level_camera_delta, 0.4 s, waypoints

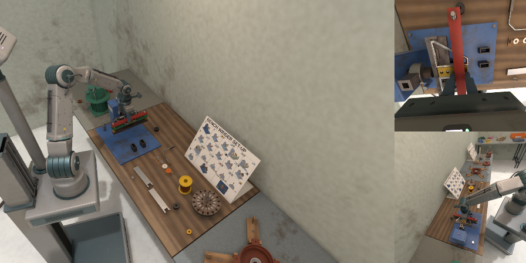R -332 1028 1178, 0 100 0, 62 0 -78, 22. Base. Camera 2033, 6 68 73, 100 -9 0

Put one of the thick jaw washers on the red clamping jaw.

R500500500500500500510
